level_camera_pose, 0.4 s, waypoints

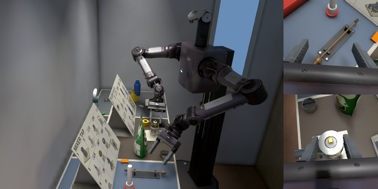R 117 750 1267, -10 69 -71, -99 0 14, 50. L 112 751 935, -56 70 -44, -62 0 79, 90. Base. Camera 860, 2 41 91, 100 -4 0
R529688567490569429401500514050 L528688484444570456438500579090 B500500500

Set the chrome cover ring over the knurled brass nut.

R529688567490569429401500514063 L528688484444571457439500579090
